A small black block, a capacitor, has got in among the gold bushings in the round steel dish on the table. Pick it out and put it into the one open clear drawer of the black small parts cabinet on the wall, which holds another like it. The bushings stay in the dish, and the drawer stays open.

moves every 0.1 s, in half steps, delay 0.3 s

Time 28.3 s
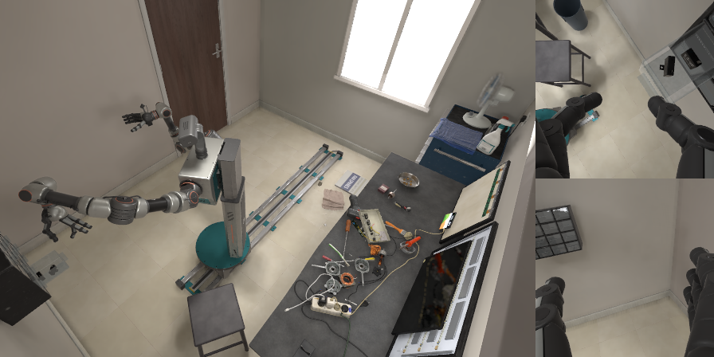C547 R287780618420507440440505580126t500425645i523574647m500574647r477574647e348856666 L282784417517587454404506474049t500534645i523398629m500468647r477398629e352751430

hold
hold
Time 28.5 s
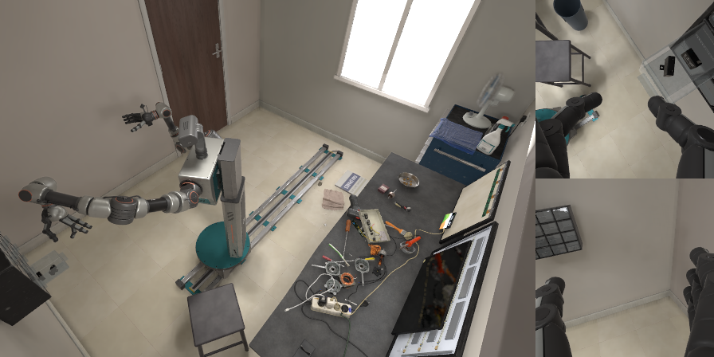C547 R287780618420507440440505580126t500425645i523574647m500574647r477574647e348856666 L282784417517587454404506474049t500534645i523398629m500468647r477398629e352752430

done
